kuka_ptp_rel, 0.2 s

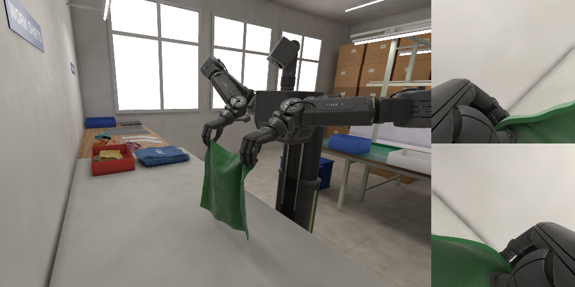R joints 128 10 -122 124 54 -69 122, 471 30 316, 29 3 -96, 95 8 29, 0, tips 15 38 102, 19 49 105, 3 45 104, -11 42 102, -23 44 92. L joints -51 101 50 138 44 -56 70, 472 258 317, 29 -3 -96, -95 9 -29, 0, tips 15 -36 104, 18 -48 106, 3 -44 104, -11 -40 102, -23 -42 92. Torso joints 791. Base. Camera 842 714 514, -49 -84 -24, -87 49 3

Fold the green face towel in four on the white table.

R: PTP_REL {A1 0.75, A2 3.30, A3 -1.37, A4 2.24, A5 -1.21, A6 0.93, A7 -0.71}
L: PTP_REL {A1 3.01, A2 5.04, A3 -3.78, A4 0.75, A5 -1.60, A6 -0.57, A7 6.36}
